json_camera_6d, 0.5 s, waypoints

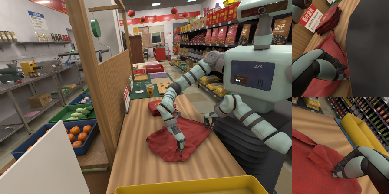R 165 248 665, 12 93 36, 35 29 -89, 0, tips 12 31 106, 16 44 106, 4 43 107. L 370 174 800, 11 93 35, 79 13 -60, 0, tips 11 -33 106, 21 -42 106, 4 -45 106. Base. Camera 1333, -10 -92 -37
{"right": {"position": [0.165, 0.248, 0.665], "rotation": [0.928, -0.235, 0.291, 0.353, 0.293, -0.889], "gripper": 0.000, "thumb": [0.012, 0.031, 0.106], "index": [0.016, 0.044, 0.106], "middle": [0.004, 0.043, 0.107]}, "left": {"position": [0.370, 0.174, 0.800], "rotation": [0.603, -0.349, 0.717, 0.789, 0.132, -0.600], "gripper": 0.000, "thumb": [0.011, -0.033, 0.106], "index": [0.021, -0.042, 0.106], "middle": [0.004, -0.045, 0.106]}, "base": [0.000, 0.000, 0.000]}

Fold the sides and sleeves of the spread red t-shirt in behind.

{"right": {"position": [0.154, 0.222, 0.663], "rotation": [0.923, -0.246, 0.295, 0.357, 0.263, -0.896], "gripper": 0.000, "thumb": [0.015, 0.057, 0.096], "index": [0.016, 0.029, 0.100], "middle": [0.004, 0.034, 0.102]}, "left": {"position": [0.363, 0.152, 0.795], "rotation": [0.604, -0.343, 0.719, 0.780, 0.070, -0.622], "gripper": 0.000, "thumb": [0.015, -0.059, 0.096], "index": [0.016, -0.028, 0.099], "middle": [0.004, -0.035, 0.102]}, "base": [0.000, 0.000, 0.000]}
